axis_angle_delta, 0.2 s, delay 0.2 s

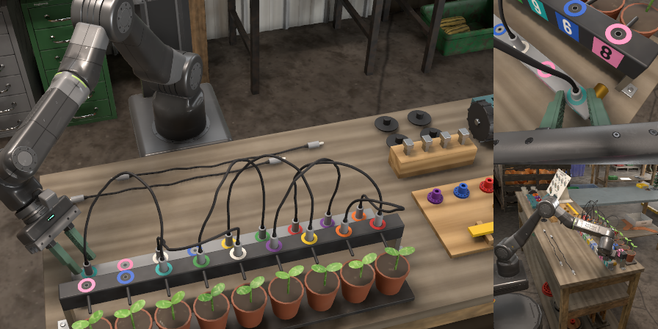R 650 -291 68, 47 47 -75, 71 -71 0, 30. Base. Camera 1504 -178 1056, -71 18 -68, 26 97 -1

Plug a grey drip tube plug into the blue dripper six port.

position: -5.4 -2.1 1.5; rotation: -0.86 0.36 0.36 17.6
base: 0.0 0.0 0.0
